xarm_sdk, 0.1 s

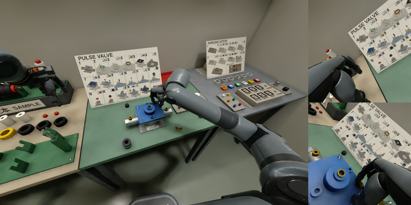R 553 -88 106, 0 0 -100, 86 51 0, 16, tips 17 22 123, 25 65 123, 6 44 75, -13 40 66. L 520 327 236, 0 0 -100, -97 -26 0, 46, tips 17 -4 124, 27 -89 125, 6 -44 75, -13 -40 66. Base. Head -8 45. Camera 129 -11 536, 70 -10 -71, -14 -99 0
right.set_servo_cartesian([553.2, -88.2, 106.3, 179.9, 0.3, 120.5])
right.set_gripper_position(144)
right.move_thumb(16.6, 21.7, 123.4)
right.move_index(25.2, 65.0, 123.5)
right.move_middle(5.6, 44.1, 74.9)
right.move_ring(-13.1, 40.1, 66.3)
left.set_servo_cartesian([519.7, 327.5, 235.8, -179.8, -0.2, -75.1])
left.set_gripper_position(409)
left.move_thumb(17.0, -3.6, 123.7)
left.move_index(27.4, -88.8, 125.2)
left.move_middle(5.6, -43.9, 74.8)
left.move_ring(-13.1, -40.4, 66.3)
base.move(0.0, 0.0, 0.0)
head.move(-7.9, 45.0)

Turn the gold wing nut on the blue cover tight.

right.set_servo_cartesian([572.5, -96.3, 105.1, 179.9, 0.2, 120.6])
right.set_gripper_position(159)
right.move_thumb(16.5, 21.8, 123.4)
right.move_index(25.2, 69.6, 125.0)
right.move_middle(5.6, 44.1, 75.0)
right.move_ring(-13.3, 39.9, 66.1)
left.set_servo_cartesian([520.9, 327.5, 234.8, -179.8, -0.1, -75.2])
left.set_gripper_position(410)
left.move_thumb(17.3, -3.4, 123.7)
left.move_index(27.7, -88.9, 125.2)
left.move_middle(5.6, -43.9, 74.9)
left.move_ring(-13.3, -40.3, 65.8)
base.move(-0.1, 0.0, 0.0)
head.move(-8.0, 45.0)
